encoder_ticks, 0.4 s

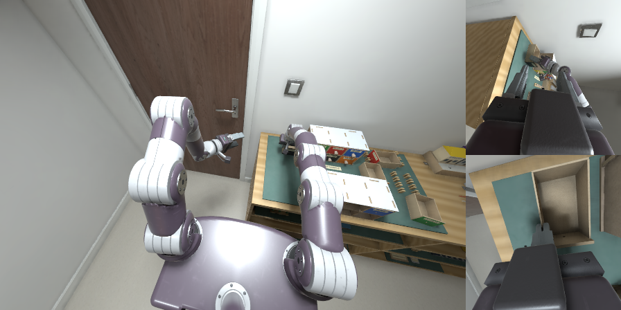R joints -1 80 7 35 0 38 2, 704 -177 59, 34 0 -94, 0 -100 0, 2. L joints 8 27 34 109 -52 -65 84, 532 95 243, 72 -62 -31, 5 -39 92, 60. Torso joints 789. Base. Camera 16 15 826, 58 12 -81, 20 -98 0
2035,2956,2133,2443,2043,2479,2068,2,2141,2351,2434,3283,1454,1305,3001,60,789,0,0,2048

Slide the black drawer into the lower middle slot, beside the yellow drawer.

2048,2841,2179,2536,2070,2477,2020,0,2141,2351,2434,3284,1454,1305,3000,60,789,0,0,2048
